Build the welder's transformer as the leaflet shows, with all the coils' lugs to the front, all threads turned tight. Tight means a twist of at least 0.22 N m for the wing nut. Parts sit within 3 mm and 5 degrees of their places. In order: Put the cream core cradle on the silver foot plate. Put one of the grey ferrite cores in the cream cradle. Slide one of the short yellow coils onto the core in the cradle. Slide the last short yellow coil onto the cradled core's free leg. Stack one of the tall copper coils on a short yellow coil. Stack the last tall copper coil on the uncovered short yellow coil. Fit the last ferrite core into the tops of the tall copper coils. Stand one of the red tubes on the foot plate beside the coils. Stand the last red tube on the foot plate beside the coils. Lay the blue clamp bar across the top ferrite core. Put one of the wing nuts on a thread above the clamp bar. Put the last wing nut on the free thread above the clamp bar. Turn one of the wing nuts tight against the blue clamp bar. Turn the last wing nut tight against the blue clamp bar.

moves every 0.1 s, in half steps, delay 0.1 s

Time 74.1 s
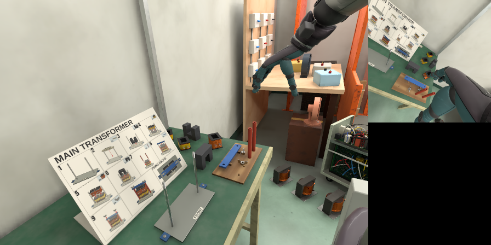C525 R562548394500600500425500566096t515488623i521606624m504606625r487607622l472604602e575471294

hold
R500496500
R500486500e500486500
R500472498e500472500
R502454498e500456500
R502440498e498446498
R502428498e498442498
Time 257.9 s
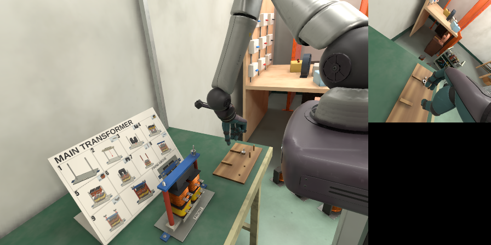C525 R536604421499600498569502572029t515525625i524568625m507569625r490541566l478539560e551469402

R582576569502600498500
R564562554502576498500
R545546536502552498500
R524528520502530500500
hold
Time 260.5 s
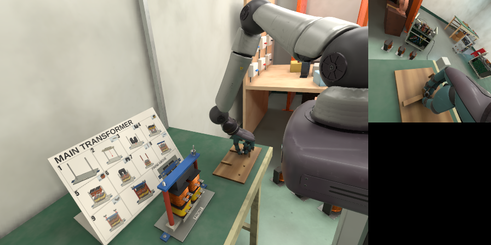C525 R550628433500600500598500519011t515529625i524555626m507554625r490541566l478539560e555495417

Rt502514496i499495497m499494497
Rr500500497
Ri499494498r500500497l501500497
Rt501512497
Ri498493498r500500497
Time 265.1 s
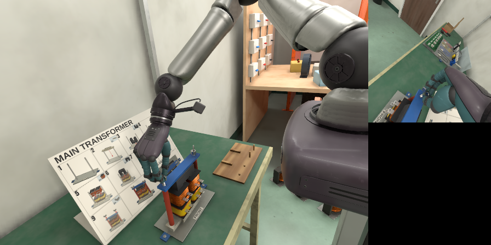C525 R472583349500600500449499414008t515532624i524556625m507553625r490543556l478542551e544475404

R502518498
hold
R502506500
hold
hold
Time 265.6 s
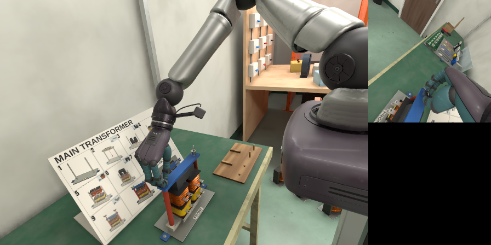C525 R472586349500600499449499414008t515531624i524555625m507553625r490543556l478542551e543477405

R502500500500534500500
R502502498500572500500
R502502496500612498500
R502502496500638498500
R502500498500652500500e420392338
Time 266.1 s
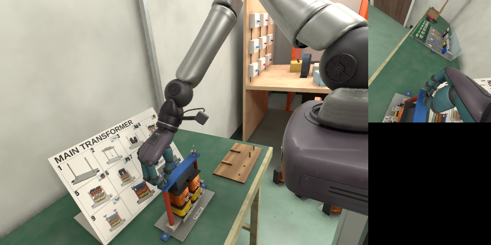C525 R472586349500600499422500437008t513531624i524554625m507553625r490543556l478542551e542471400

R502500500502658500500t506513497i499496499
R504500502504656502500e407440325
R506500503504648500500t510514496i499498499m499494497
R508500501504614500500
hold
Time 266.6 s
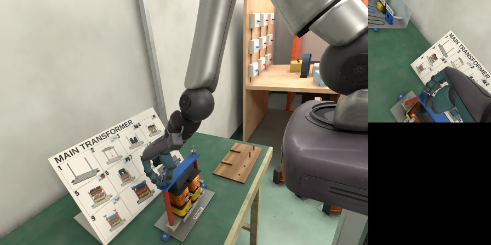C525 R471586350500600499405500531008t511530624i523553625m506553625r490543556l478542551e527455370

hold
hold
hold
R503500494500502500500t504512497i499494497
hold
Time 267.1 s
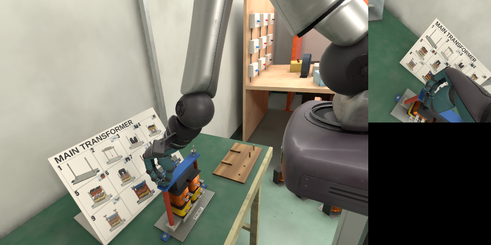C525 R472586350500600500414500550008t515531624i523555625m506554625r490543556l478542551e522454362

hold
Rt504510498i499495499m500494498
Rt501504499i499498499m500498499
Rt500499500i500501500m500501500
Rt500497500i500503500m500503500
Rt501495500i500504500m500504500
Rt501492500i500510500m500513500r500498504l501498502
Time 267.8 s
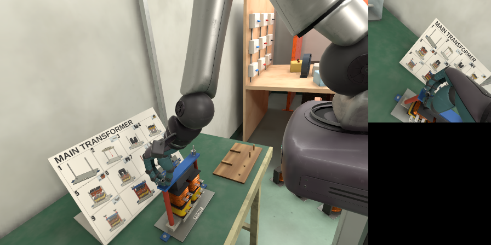C525 R472586350500600500414499551011t514530624i523557625m506556626r490543556l478542551e522454361

Rt501496500m500514499r500499503l500499502
Rt501500500r500498507l501498506
Rt500502500m500503500r500500504l500500504
Rt500502500m500498500r500500504l500499502
Rr500500502l500500502
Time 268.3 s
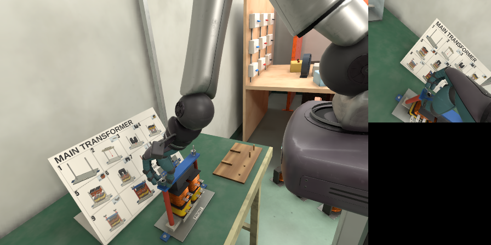C525 R472587349500600500414500551028t515525624i523567625m506570625r490541562l479540556e522454361

Rr500500502
Rr500500502
Rr500500502l500500502
Rr500499501
Rr500499501
Rl501499501
hold
R504498502
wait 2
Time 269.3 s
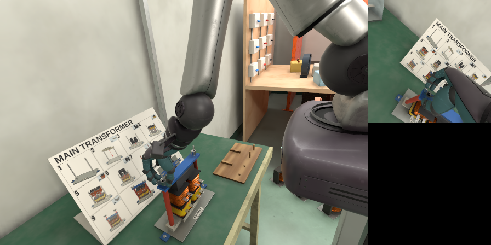C525 R472587349500600500414500551026t515526624i523567625m506568625r490540566l479539560e522454361

R504478502
R502458500
R502440500
R504436498
R504452500
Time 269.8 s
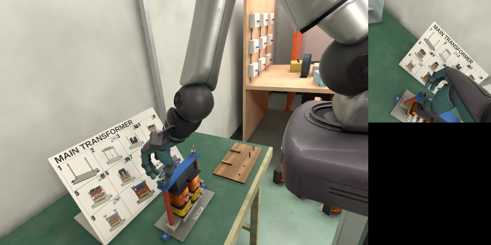C525 R472581349500600500414500551026t515526624i523567625m506568625r490540566l479539560e526450359

R502470500
hold
hold
hold
hold
Rt504502500i501505501m501500501
